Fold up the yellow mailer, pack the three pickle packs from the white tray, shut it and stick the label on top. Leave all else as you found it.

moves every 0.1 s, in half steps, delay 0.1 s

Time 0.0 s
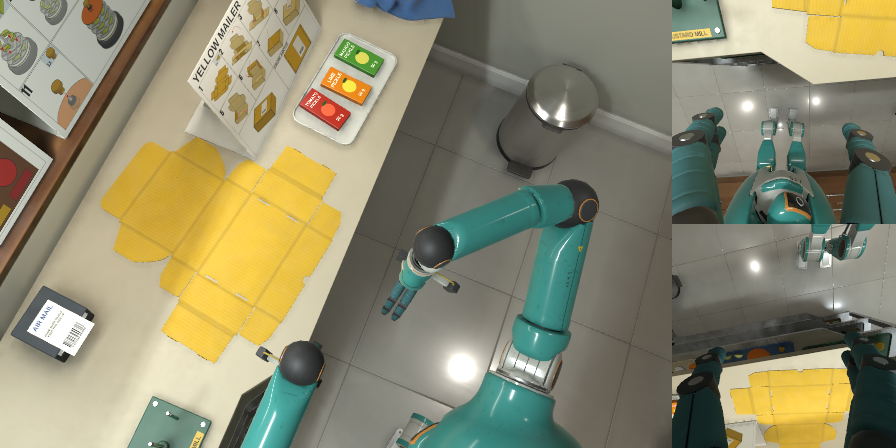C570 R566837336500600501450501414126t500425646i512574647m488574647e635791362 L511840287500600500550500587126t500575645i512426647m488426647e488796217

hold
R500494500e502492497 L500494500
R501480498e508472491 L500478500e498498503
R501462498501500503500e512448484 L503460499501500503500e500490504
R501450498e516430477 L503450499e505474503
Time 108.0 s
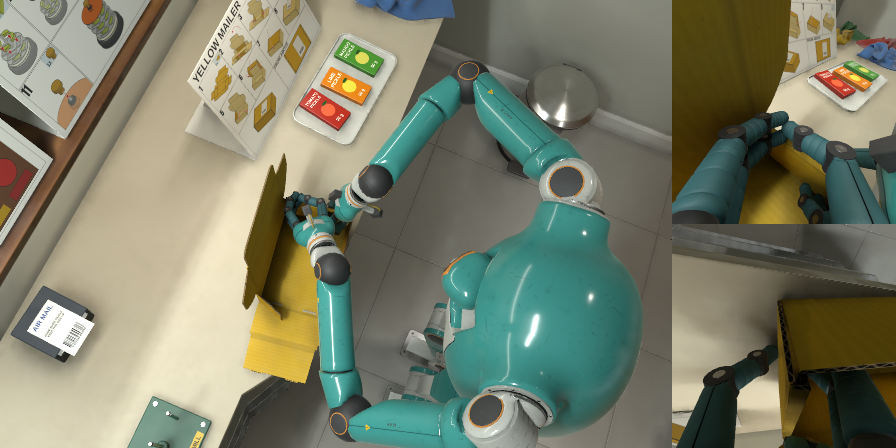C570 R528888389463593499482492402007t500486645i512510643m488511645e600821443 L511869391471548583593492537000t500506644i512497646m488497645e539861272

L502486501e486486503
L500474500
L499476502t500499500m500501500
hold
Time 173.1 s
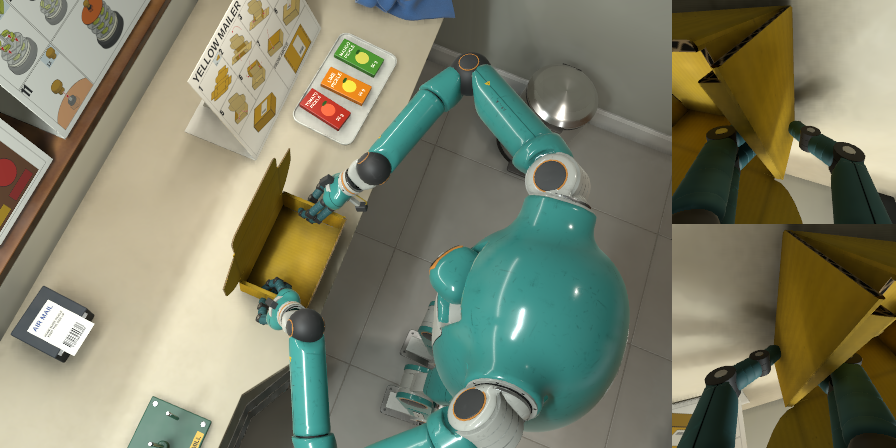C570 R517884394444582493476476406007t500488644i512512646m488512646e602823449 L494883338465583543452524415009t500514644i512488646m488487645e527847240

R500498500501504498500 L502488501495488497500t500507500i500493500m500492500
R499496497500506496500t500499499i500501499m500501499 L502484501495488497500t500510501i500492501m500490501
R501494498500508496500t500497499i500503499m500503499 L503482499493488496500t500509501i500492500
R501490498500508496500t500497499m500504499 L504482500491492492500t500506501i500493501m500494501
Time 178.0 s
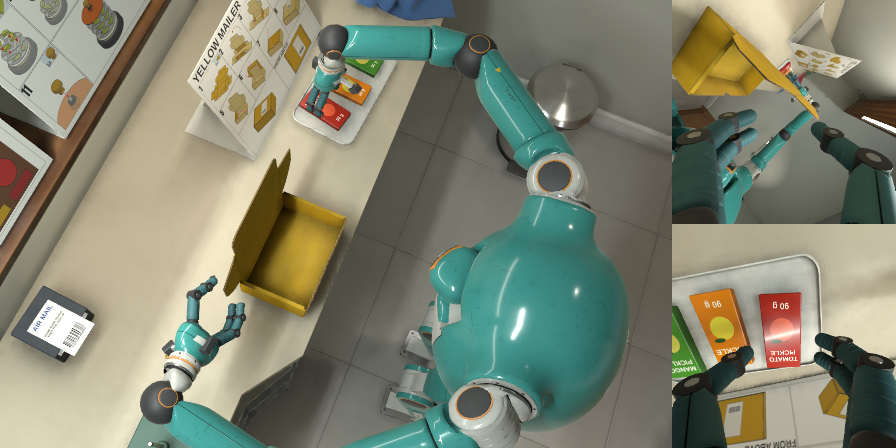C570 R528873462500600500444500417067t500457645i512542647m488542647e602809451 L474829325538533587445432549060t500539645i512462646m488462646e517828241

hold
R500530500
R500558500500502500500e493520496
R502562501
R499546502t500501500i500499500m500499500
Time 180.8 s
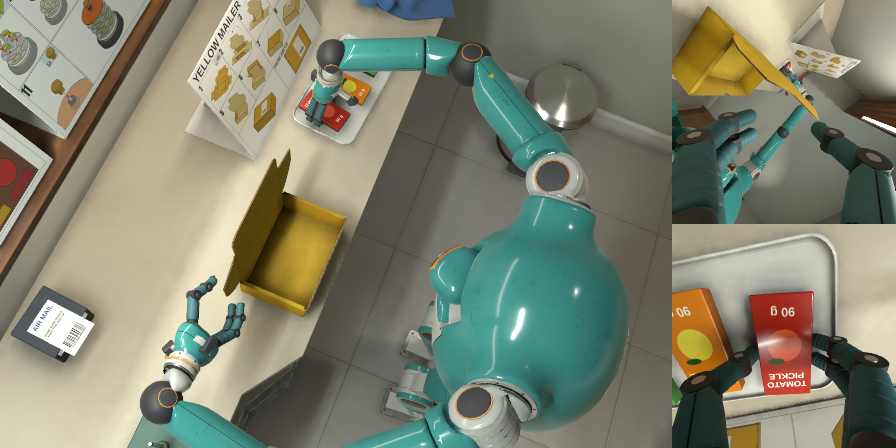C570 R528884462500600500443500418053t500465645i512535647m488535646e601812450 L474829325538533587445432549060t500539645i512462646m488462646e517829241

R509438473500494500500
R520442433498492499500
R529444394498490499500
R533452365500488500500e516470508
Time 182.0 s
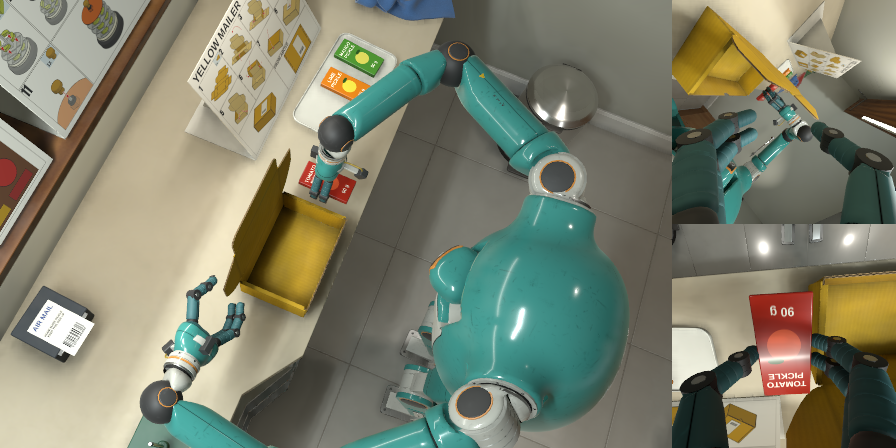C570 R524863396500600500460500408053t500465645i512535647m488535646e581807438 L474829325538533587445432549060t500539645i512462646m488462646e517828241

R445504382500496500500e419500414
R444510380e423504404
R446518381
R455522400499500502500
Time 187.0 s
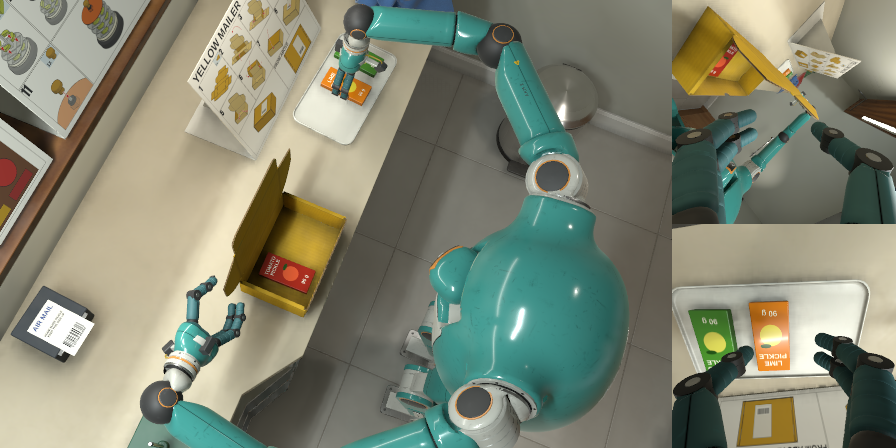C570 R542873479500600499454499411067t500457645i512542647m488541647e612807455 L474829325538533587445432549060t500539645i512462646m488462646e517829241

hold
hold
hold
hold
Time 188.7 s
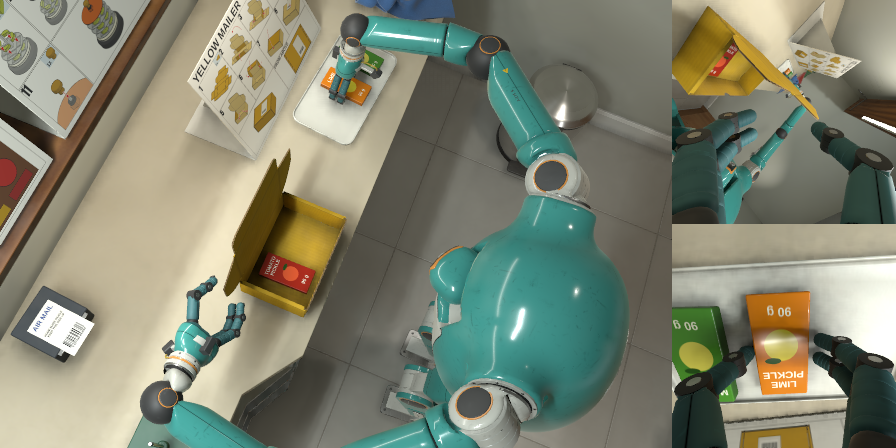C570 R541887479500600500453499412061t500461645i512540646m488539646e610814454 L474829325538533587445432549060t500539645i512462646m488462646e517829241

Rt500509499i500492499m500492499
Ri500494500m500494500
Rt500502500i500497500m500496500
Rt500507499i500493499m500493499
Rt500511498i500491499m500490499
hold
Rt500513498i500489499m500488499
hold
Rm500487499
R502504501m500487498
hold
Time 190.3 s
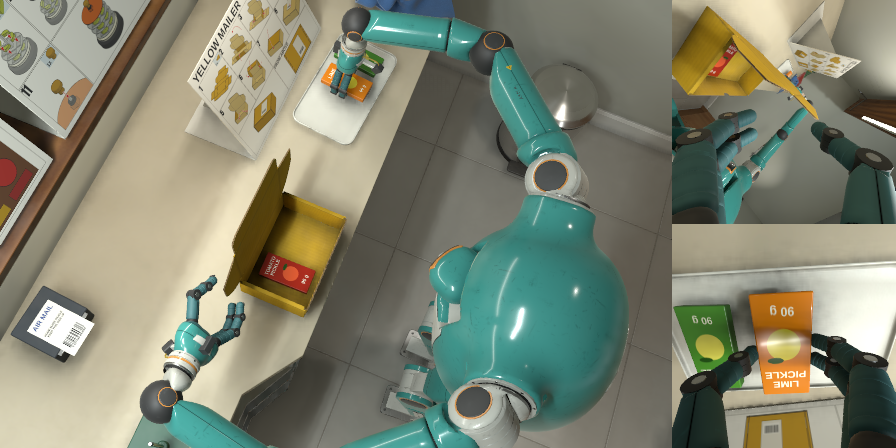C570 R542878478500600500454500411053t500465645i512535646m488535646e612809455 L474829325538533587445432549060t500539645i512462646m488462646e517828241

R498454450500498500500
R497458416500496500500
R495460385
R491464361498496499500
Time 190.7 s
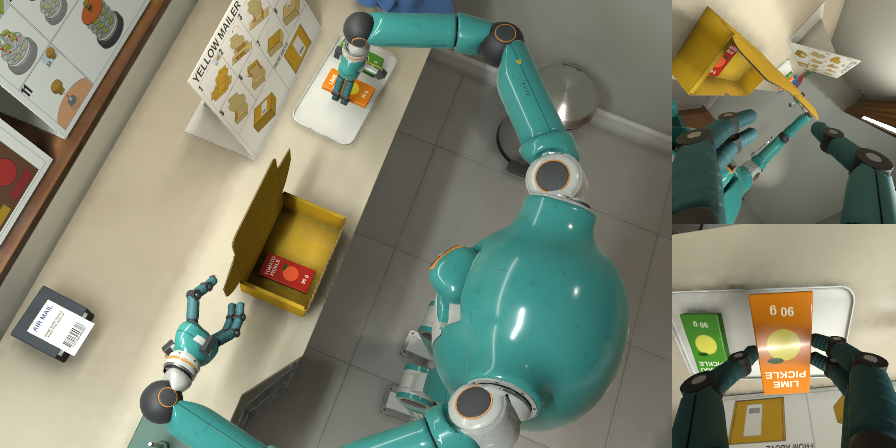C570 R541869462500600501456500410053t500465645i512535646m488535646e615804456 L474829325538533587445432549060t500539645i512462646m488462646e517829241

R487470347498496499500e478488494
R482476344498496499500e461492488
R475482352e441502481
R467490361498496499500e428510473
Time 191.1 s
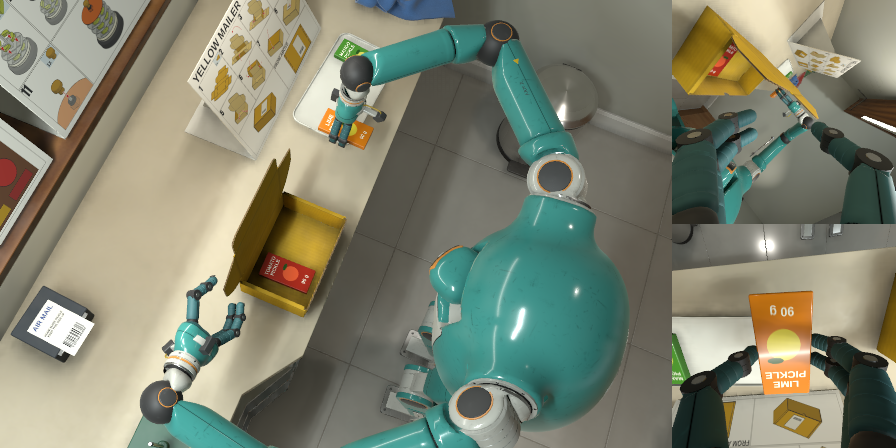C570 R536863426500600501458501409053t500465645i512535646m488535646e607803453 L474829325538533587445432549060t500539645i512462646m488462646e517828241

R460496373
R454498379497496501500
R452500382
R450500386500498500500
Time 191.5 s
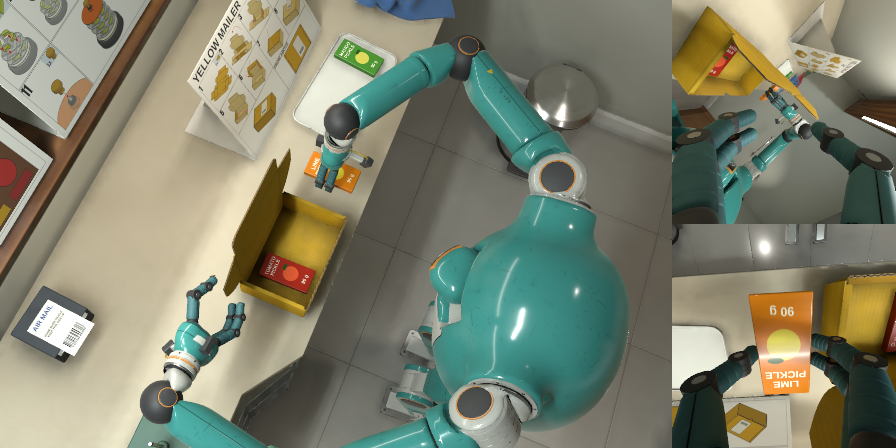C570 R527863403500600500460500408053t500465645i512535646m488535646e589806444 L474829325538533587445432549060t500539645i512462646m488462646e517828241

R446502385500496500500
R448508393e422506427
R452526405e435510430
R460544424
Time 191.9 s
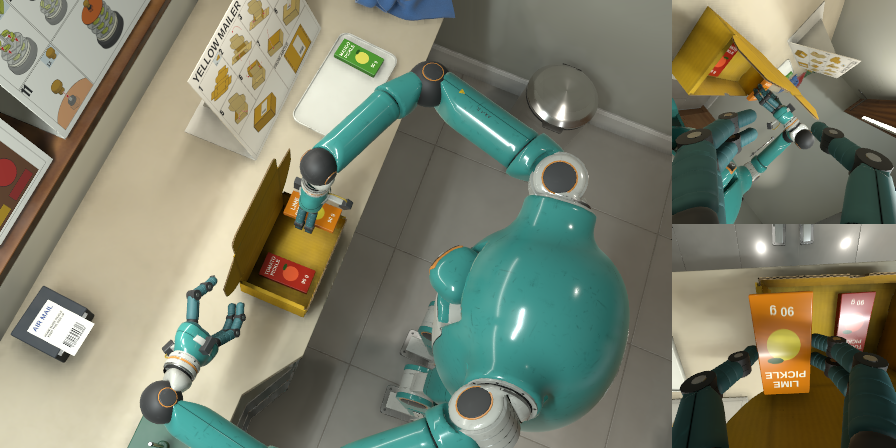C570 R516865380500600500462501408053t500465645i512535646m488535646e572808428 L474829325538533587445432549060t500539645i512462646m488462646e517828241

R475560452
R489566479
R497568493
R500560496
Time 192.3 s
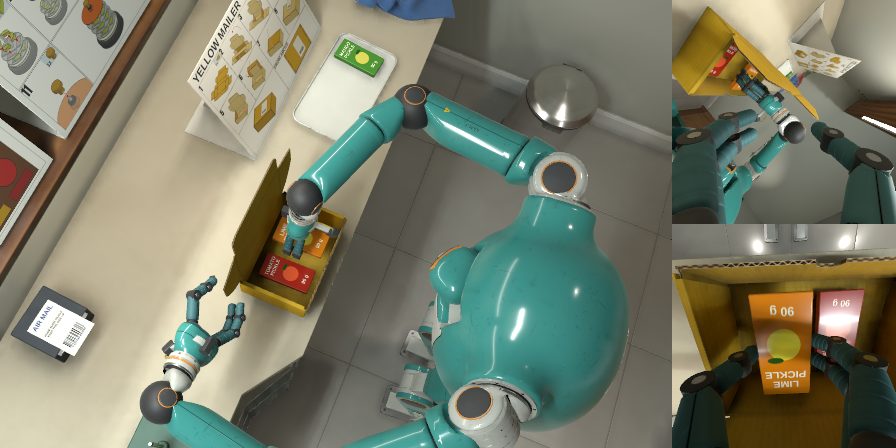C570 R512879373501600500462500408053t500465645i512535646m488535646e568816422 L474829325538533587445432549060t500539645i512462646m488462646e517828241

R499548497
R500532500m500489498
R500516500t500512498i500491499m500490499
R502506501t500508498i500494499m500493499
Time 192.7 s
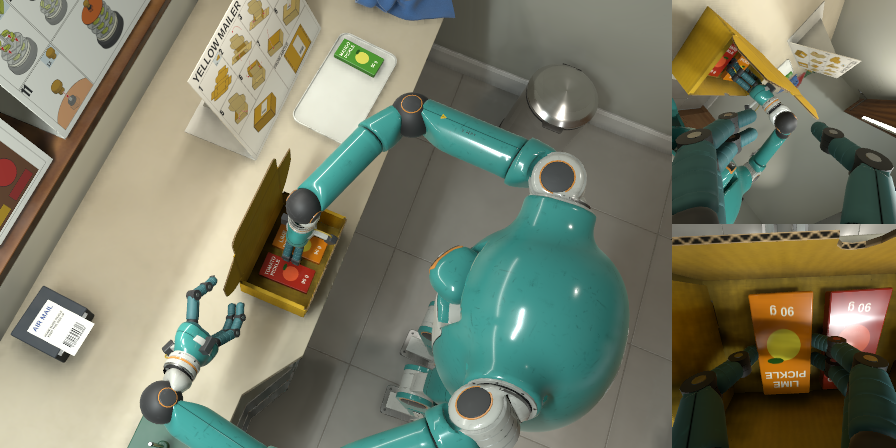C570 R512887373500600500462500408053t500465645i512535646m488535647e569820421 L474829325538533587445432549060t500539645i512462646m488462646e517828241

R500502500t500503500i500498500m500498500
Rt500499500i500501500m500501500
Rt500498500i500502500m500502500
Rt500498500i500504500m500503500
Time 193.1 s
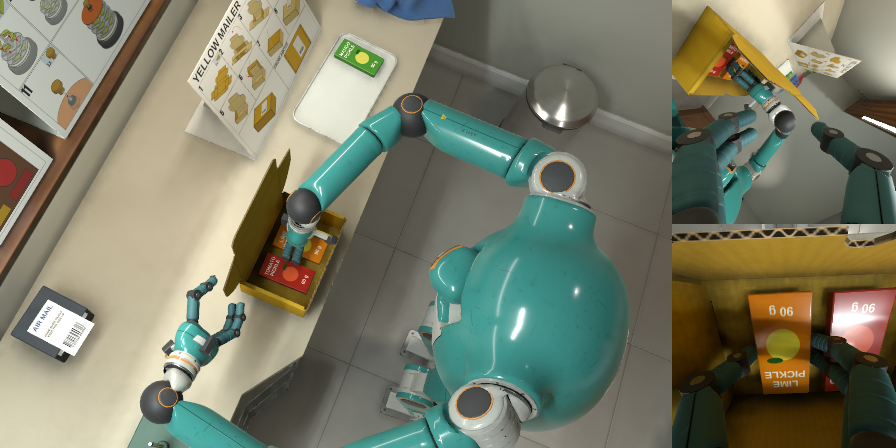C570 R512887373500600500462500408056t500462646i512536647m488536647e569820421 L474829325538533587445432549060t500539645i512462646m488462646e517828241

Ri500503500m500503500
Rt500496500i500505500m500505500
Ri500506500
Ri500504500
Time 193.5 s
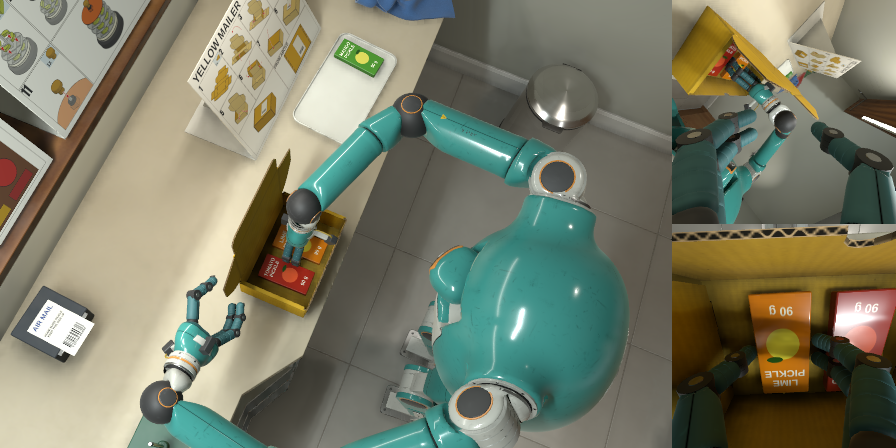C570 R512887373500600500462500408064t500459646i512540647m488540647e569820421 L474829325538533587445432549060t500539645i512462646m488462646e517829241

hold
Ri500502500
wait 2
R500468500
R503434502
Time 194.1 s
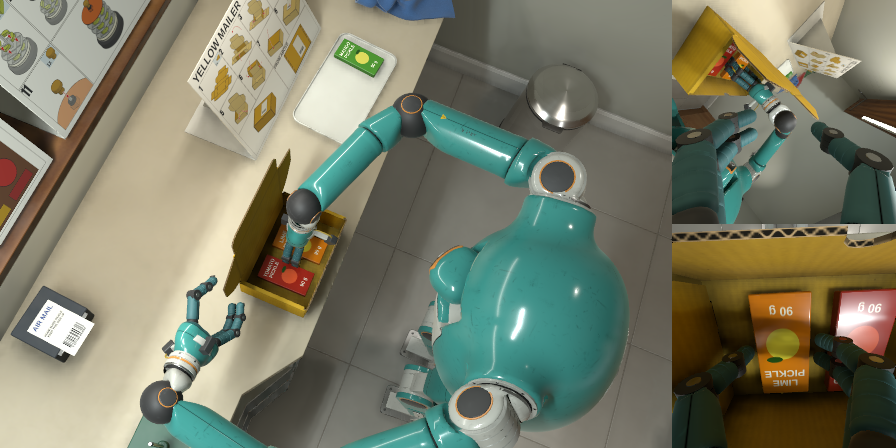C570 R512885373500600500462500408066t500458646i512542646m488541647e569819421 L474829325538533587445432549060t500539645i512462646m488462646e517829241

R511404513i500499500
R520396529e516438535
R528420547502502501500
R535462566501502503500
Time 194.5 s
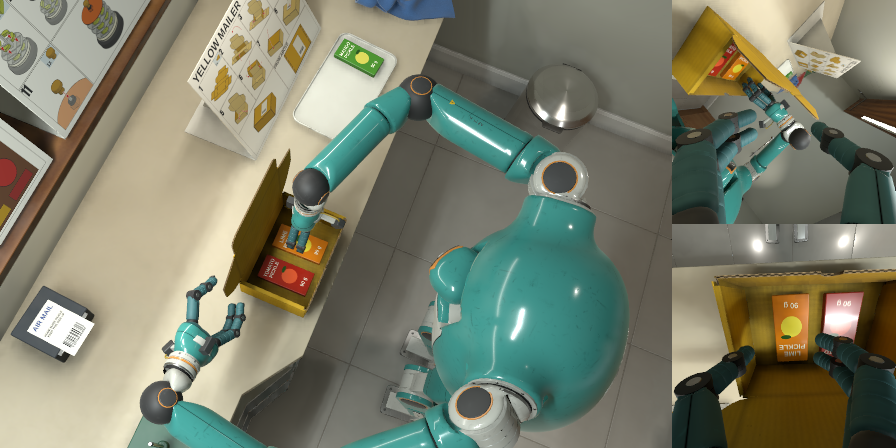C570 R516865379499600501461500408066t500458646i512542647m488541647e572808428 L474829325538533587445432549060t500539645i512462646m488462646e517828241

R544488590501502503500
R551494613502504504500t500499500m500501500
R555498625503504507500
R557498633503502507500
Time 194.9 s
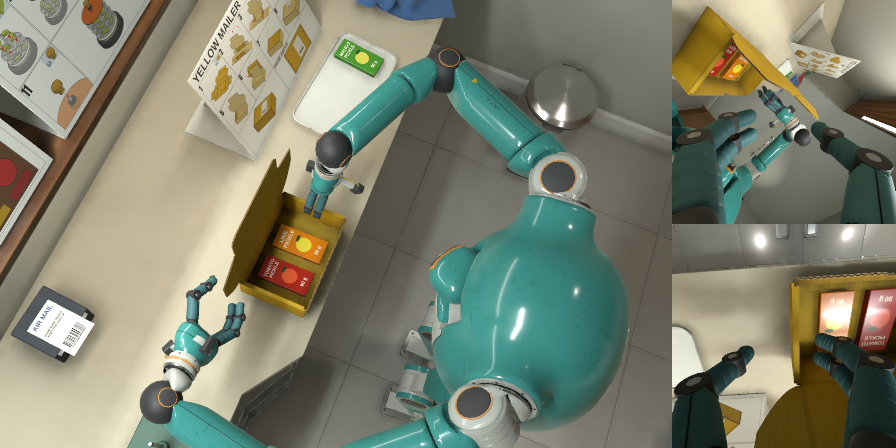C570 R527863401495600502459500409067t500457646i512542647m488541647e590806445 L474829325538533587445432549060t500539645i512462646m488462646e517829241

R554498631502502504500e606478557
R548500625502504504500e598476543
R541504618502504501500e585480530
R537506616500504500500
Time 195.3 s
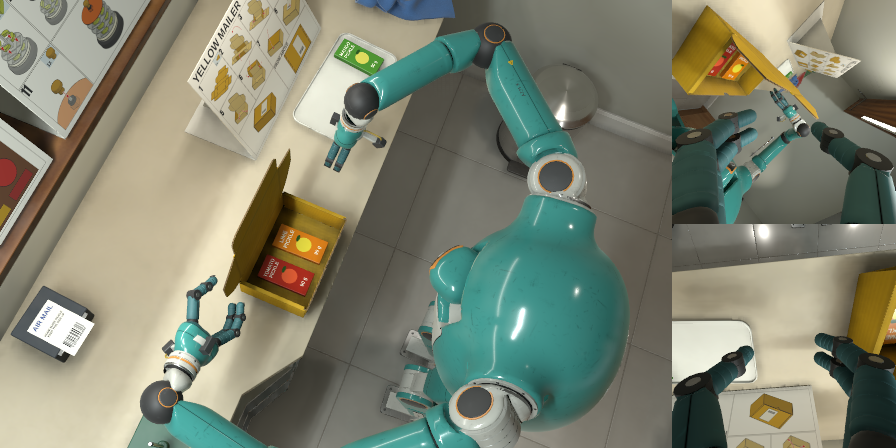C570 R538863429492600503457500410067t500457646i512542647m488542647e611802455 L474829325538533587445432549060t500539645i512462646m488462646e517828241

R533506616500504500500
R530510616
R527512614503504499500
R524516618
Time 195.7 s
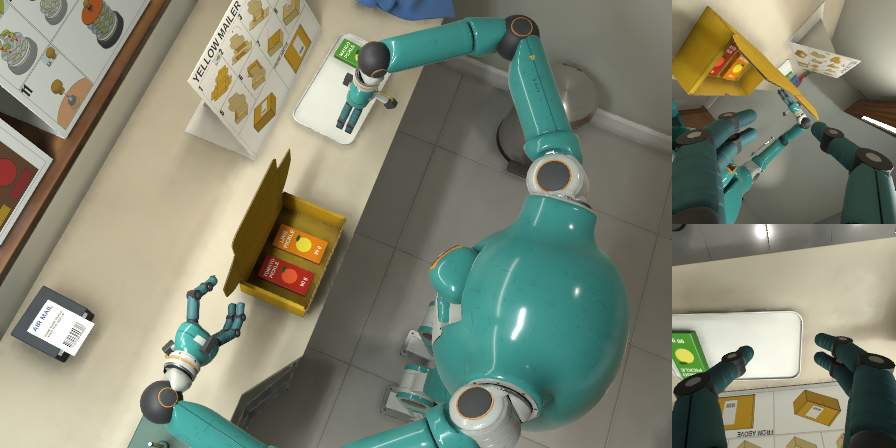C570 R545865454492600504455500411067t500457646i512542647m488542647e623800457 L474829325538533587445432549060t500539645i512462646m488462646e517828241

R521516616500504500500
R518518616500504500500
R516520617502504501500e493508500
R511522617e480512498
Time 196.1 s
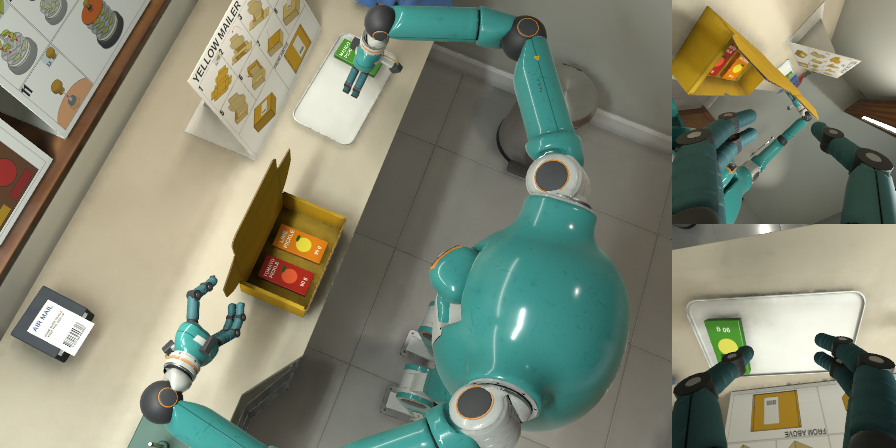C570 R549869479493600503452499412067t500457646i512542647m488542647e625802458 L474829325538533587445432549060t500539645i512462646m488462646e517828241

R506522614503502499500
R506524606503504499500
R502516567
R500506523
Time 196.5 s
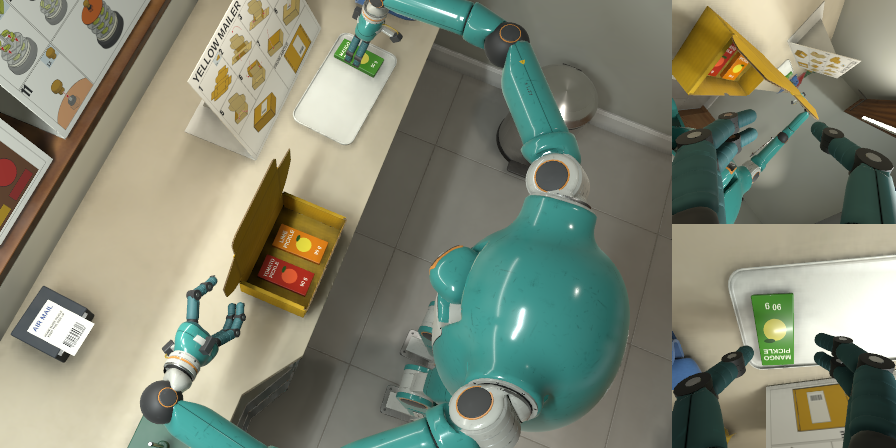C570 R550873500493600503451499413067t500457646i512541647m488542647e616807456 L474829325538533587445432549060t500539645i512462646m488462646e517828241

R499500502
hold
R500504500
R499528502
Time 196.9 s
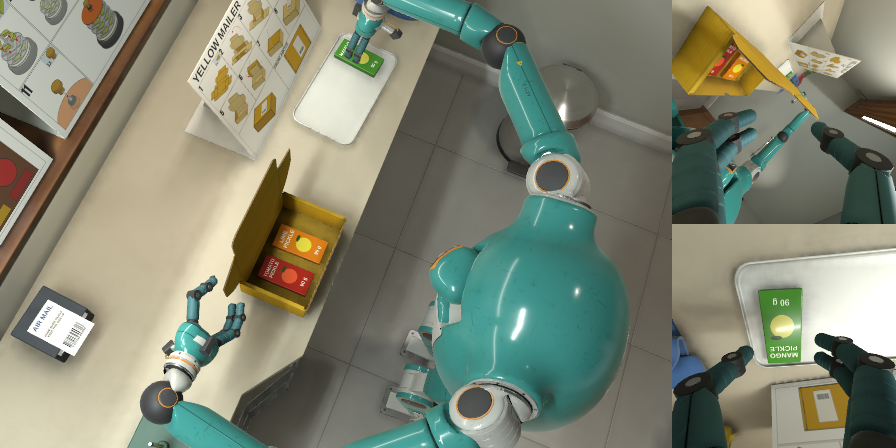C570 R550873500492600504451500413067t500457646i512541647m488542647e616807456 L474829325538533587445432549060t500539645i512462646m488462646e517828241

R497554501
R498558499
R500548500t500501500m500499500
R500534500
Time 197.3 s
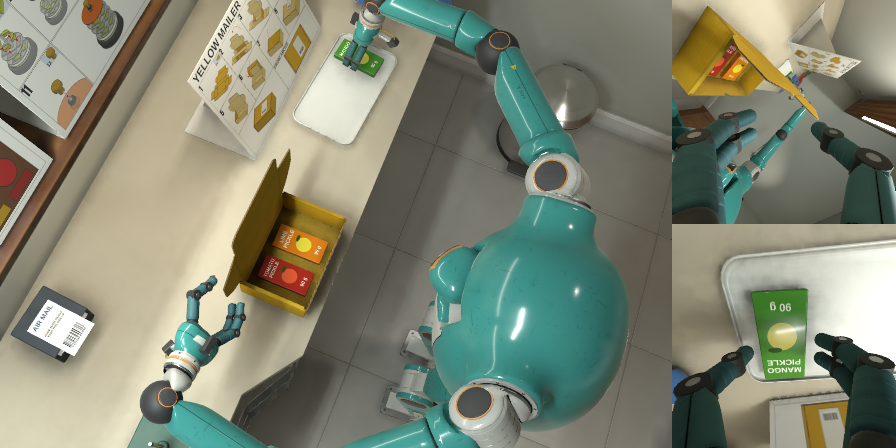C570 R550885501493600504451500413067t500457646i512541647m488542647e614813455 L474829325538533587445432549060t500539645i512462646m488462646e517828241

R500522500
R500510500
hold
hold
Rt500503500i500497501m500497500
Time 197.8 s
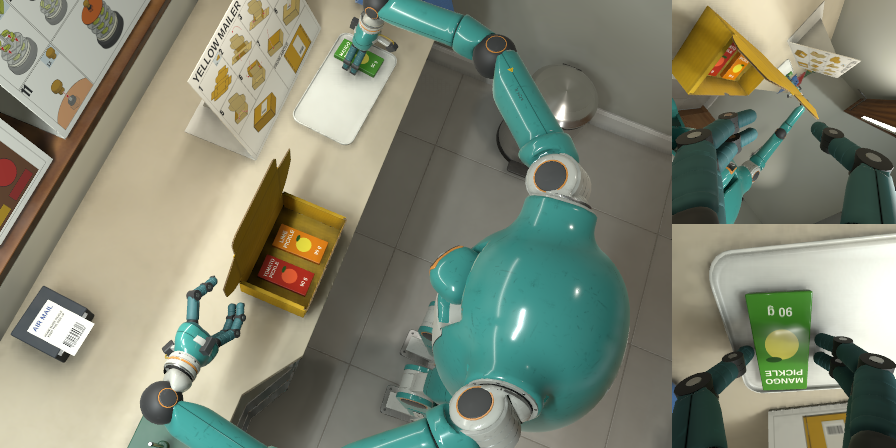C570 R550887500492600504451500413066t500458646i512541646m488541647e613814455 L474829325538533587445432549060t500539645i512462646m488462646e517828241

hold
Rt500508499i500493500m500494500
Rt500513498i500489499m500490499
Rt500508499i500491499m500494499
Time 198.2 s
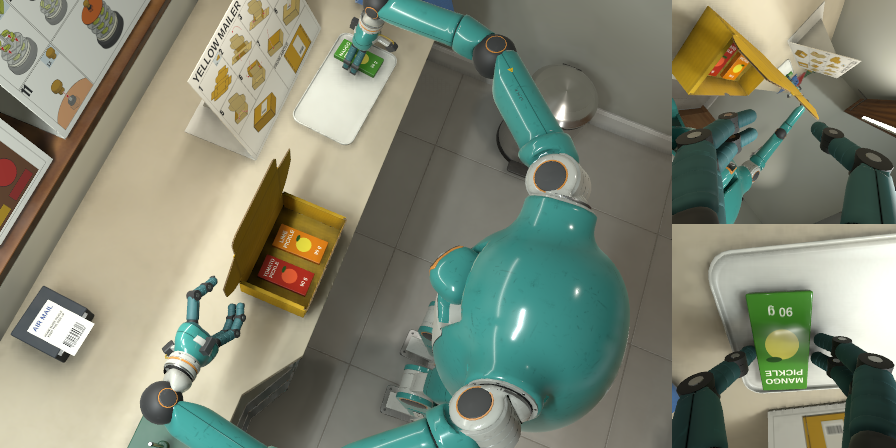C570 R550887500492600504451499413056t500465645i512540646m488536647e613814455 L474829325538533587445432549060t500539645i512462646m488462646e517828241

Rt500504500i500492500
Rt500501500i500496500m500496499
Rt500506499i500493500m500493499
Rt500509498i500491499m500491499
hold
Rt500512498i500487499m500487498
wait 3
R502472504
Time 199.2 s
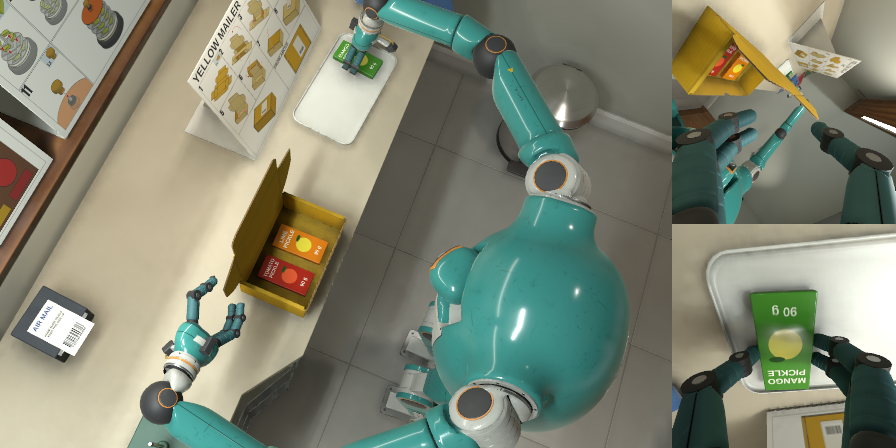C570 R550887500492600504451499413053t500466645i512537646m488536646e613814455 L474829325538533587445432549060t500539645i512462646m488462646e517828241

R503442502
R499434495
R497450482500498500500e515466507
R494460456
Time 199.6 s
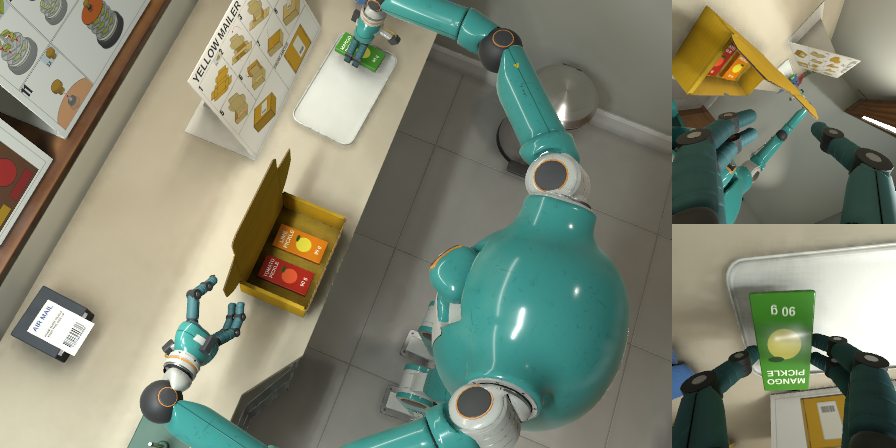C570 R550877499492600504451500413053t500465645i512536646m488535646e617808456 L474829325538533587445432549060t500539645i512462646m488462646e517828241

R491464427500496500500
R487466394500496500500
R484470371498496499500
R480474352498496499500
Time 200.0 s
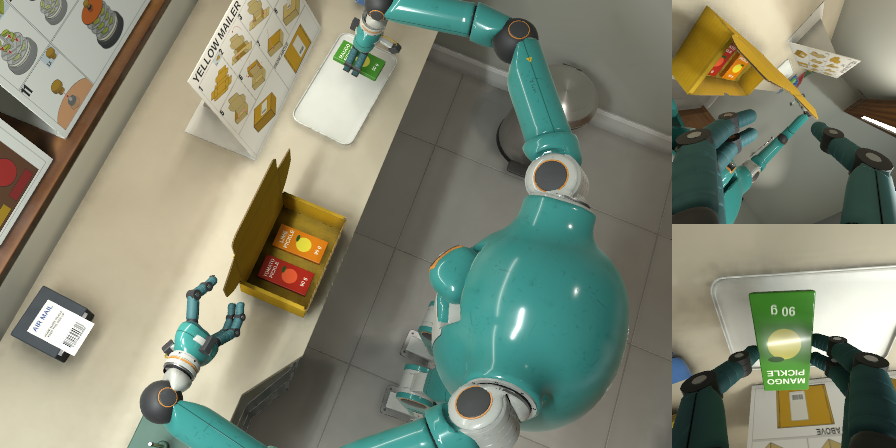C570 R548869481492600505453501412053t500465645i512536646m488535646e624802458 L474829325538533587445432549060t500539645i512462646m488462646e517829241

R474476342497496501500e492486498
R471480335497496501500e471492494
R469482336498496499500e448502489
R464490340498496499500e429512485
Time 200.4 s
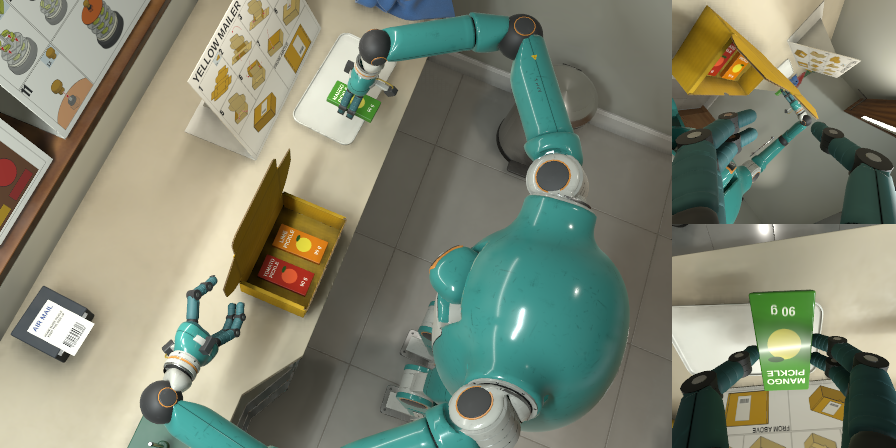C570 R541864443492600505456501410053t500465645i512536646m488535646e618800456 L475829325538533587445432549060t500539645i512462646m488462646e517828241

R460492350498496499500e417516478
R457494362498496499500e410518471
R453496373498496499500e409516461
R451500377498496499500e404518451
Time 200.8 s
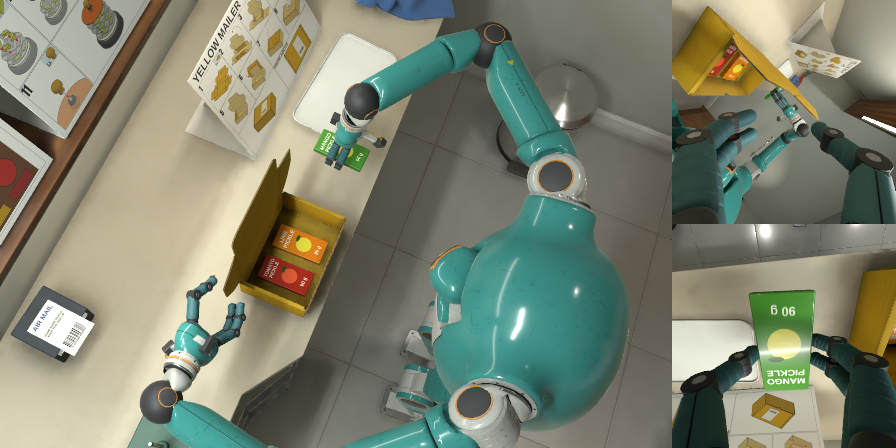C570 R533863416492600504458501409053t500465645i512536646m488535646e599804450 L474829325538533587445432549060t500539645i512462646m488462646e517829241

R445498378497494501500e404514442
R448504382e408514435
R447500383499496502500
R443506381
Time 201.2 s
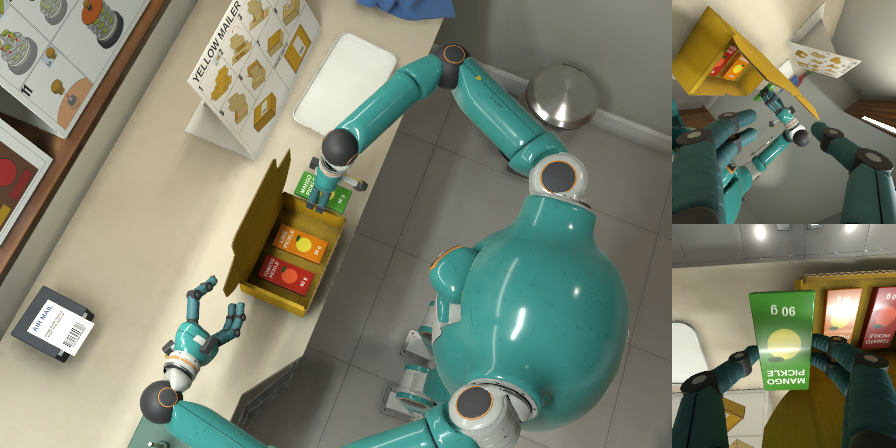C570 R521863390492600503461500408053t500465645i512536646m488535646e579806436 L474829325538533587445432549060t500539645i512462646m488462646e517828241

R446520385
R457530406
R469540432
R482556461
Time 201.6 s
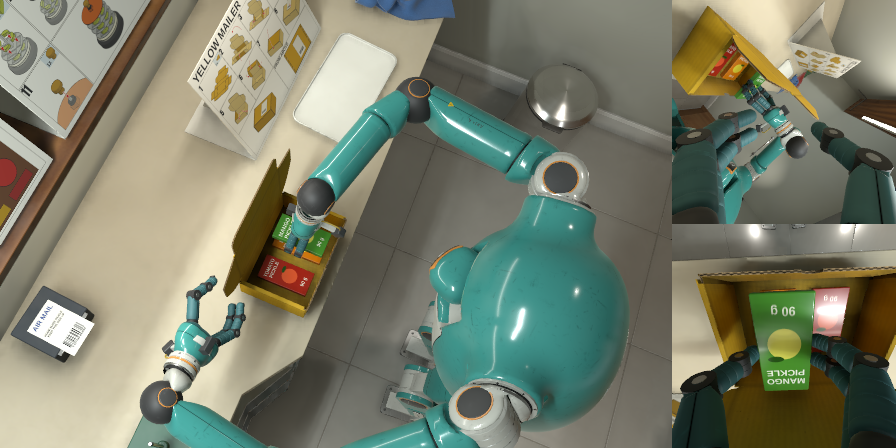C570 R511868368492600503462500408053t500465645i512536646m488535646e566811419 L474829325538533587445432549060t500539645i512462646m488462646e517828241

R490566482
R497558493
R499542497e500516496
R500522500
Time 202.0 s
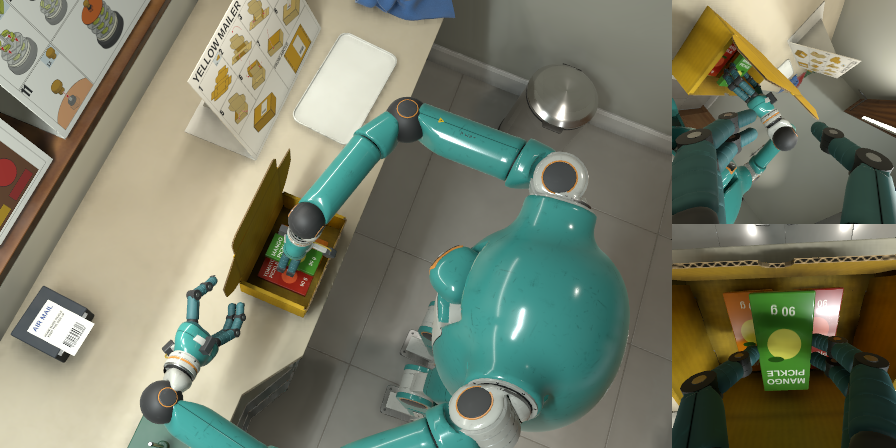C570 R509880364492600503462500408053t500465645i512536646m488535646e565817415 L474829325538533587445432549060t500539645i512462646m488462646e517828241

R500508500500500500500t500509498i500493499m500492499
Rt500503500i500498500m500497500
Rt500499500i500501500m500501500
Rt500498500i500502500m500502500
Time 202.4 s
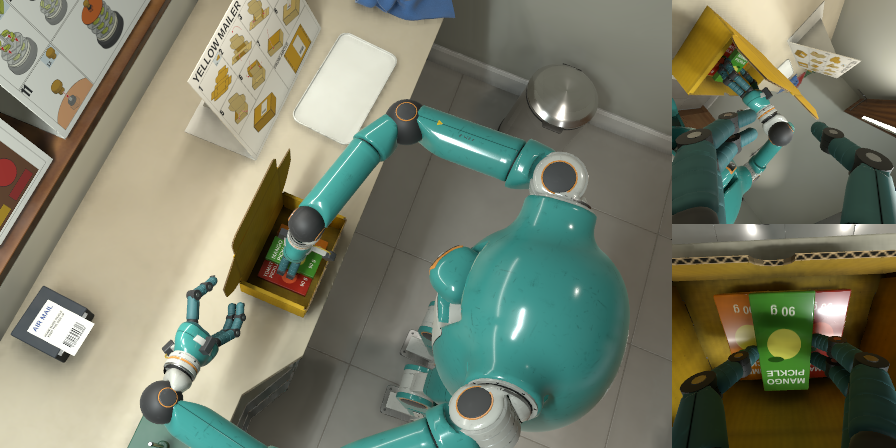C570 R509882364492600503462500408054t500464646i512536647m488536647e565818415 L474829325538533587445432549060t500539645i512462646m488462646e517828241

Rt500498500i500503500m500503500
hold
Rt500496500i500504500m500504500
Rt500495500i500502500m500503500
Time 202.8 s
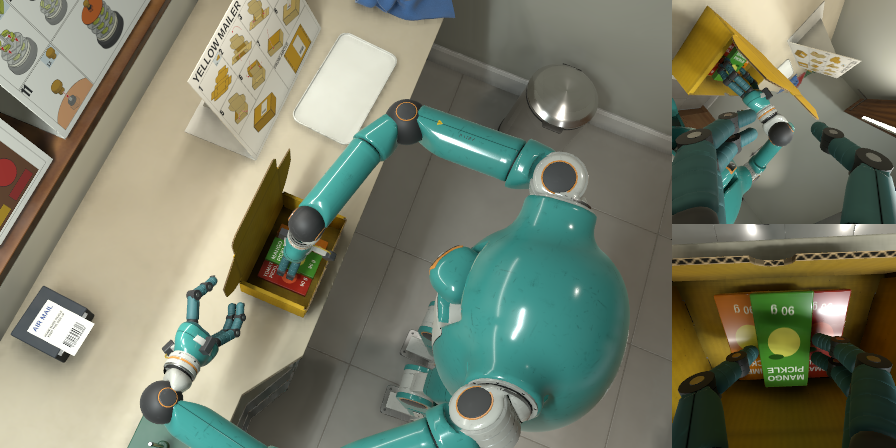C570 R509882364492600503462500408060t500462646i512539647m488539647e565818415 L474829325538533587445432549060t500539645i512462646m488462646e517828241

Rt500496500
Ri500501500
hold
hold
R524496491501500503500 L498500520499500497500
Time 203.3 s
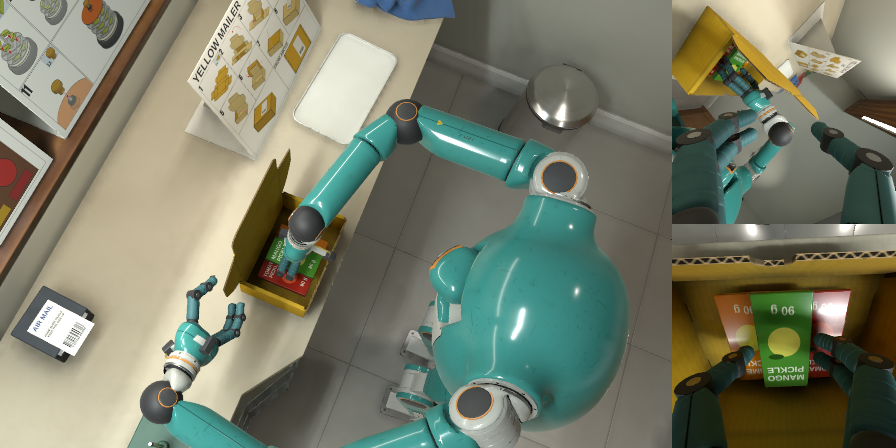C570 R509882364492600503462500408066t500458646i512541647m488541646e565818415 L474829325538533587445432549060t500539645i512462646m488462646e517828241

R543492484503502507500 L495500539499500495500
R542494485503502507500 L503498553498500496500
R530500490503500507500 L511500558498500496500
R517512492503500507500 L523500570
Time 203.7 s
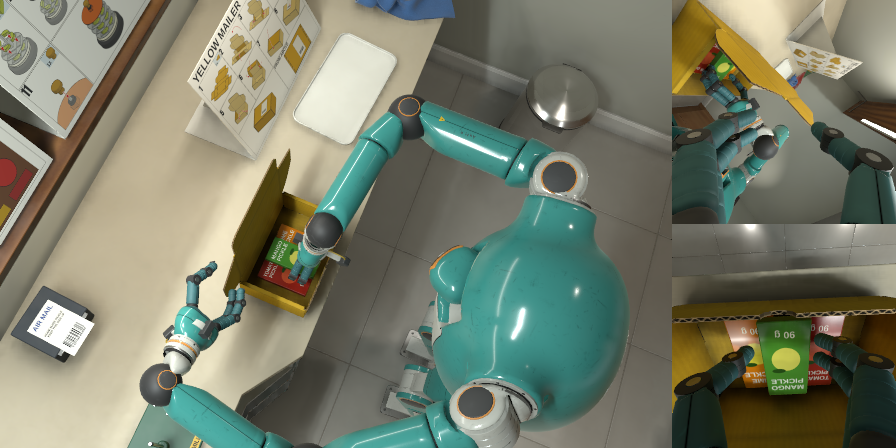C570 R517882361486599506461500408066t500458646i512541647m488541646e567818418 L476829337539533586443435550060t500539645i512462646m488462646e515828248

R509522494501500505500 L530500574500500500500t500499500m500501500
R505520496 L527500556504502512500t500496500i500503500m500503500
R502514501502500501500 L516498528508502521500t500497500
R502516501 L508498510511502528500t500495500i500504500m500504500
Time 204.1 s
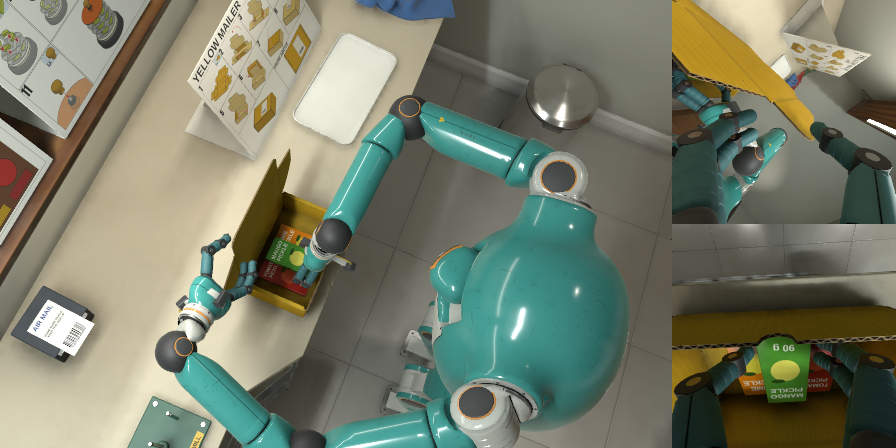C570 R517884360483598506461499408066t500458646i512541646m488541646e567819419 L480829347537533587449429549055t500537645i512464646m488464647e515831252

R502518501i500501501 L508498502511504528500t500499500i500501500m500501500
L504500500508504517500
Ri500502502
Ri500503502
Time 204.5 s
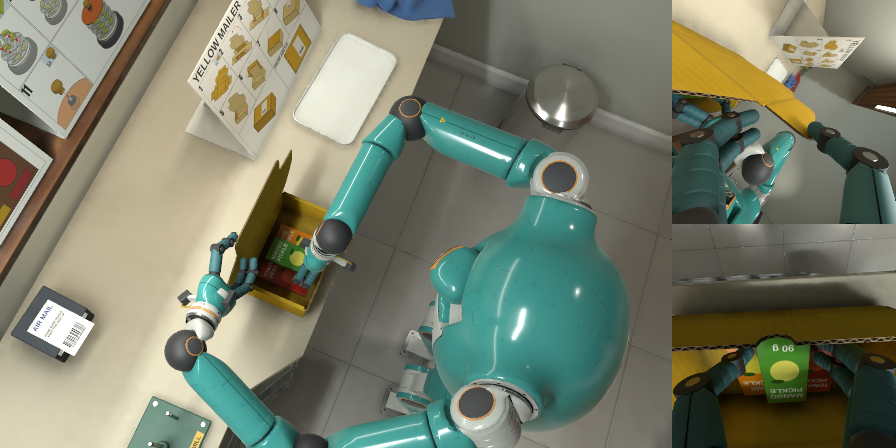C570 R517884360483598506461499408066t500457645i512540646m488541646e567819419 L481829347535533588460421546053t500535645i512465646m488465647e516833251

hold
L497498501
hold
Ri500504502 L501500498502500508500i500501500m500501500e500498488
Ri500504503 L507500497508504521500
L510502495514506532500t500498500
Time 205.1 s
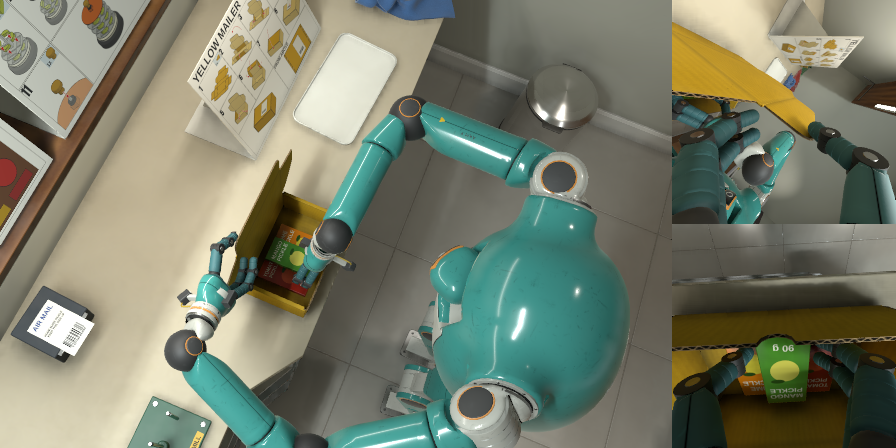C570 R517884360483598506461499408066t500457645i512540646m488541646e567820419 L482829347534533588464418545053t500536645i512465646m488466647e516833249

Ri500505503 L509502496514506534500t500495500i500504500m500504500
L508506495514506534500t500491499i500506499m500507499
L505508496514506534500t500489498i500508499m500508499
L504510498513508533500t500490498i500509499m500507499
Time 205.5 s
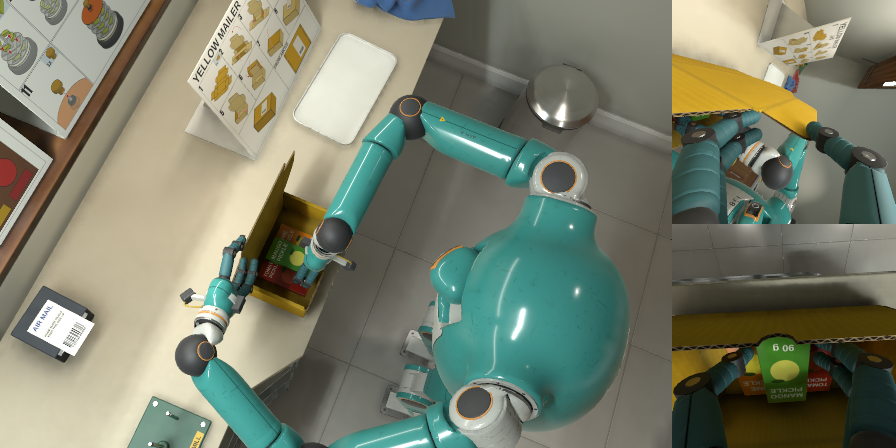C570 R517884360483598505461498408066t500457646i512540647m488541646e567820419 L484830346529532590491407536044t500531645i512468646m488472646e519837246

Ri500506502 L504512498511508535500t500493499m500503500
L504514498511508535500i500506499
L504516498510508537500t500496500i500504500m500499501
Ri500507501 L503518499508510537500t500492499i500505500m500501500
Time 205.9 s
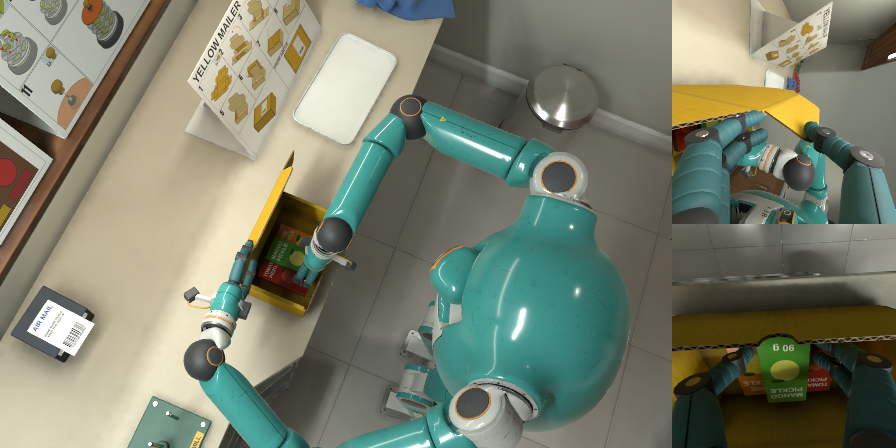C570 R517884360483598505461498408066t500457646i512540647m488541646e568820419 L485832345527531591513405529041t500531645i512471646m488475646e521841244

L500520500503510537500
L500522500499510537500t500487497i500507499m500506498
Ri500507501 L500522500494510536500t500485496i500507498m500508498
L497520501486506531500m500506499
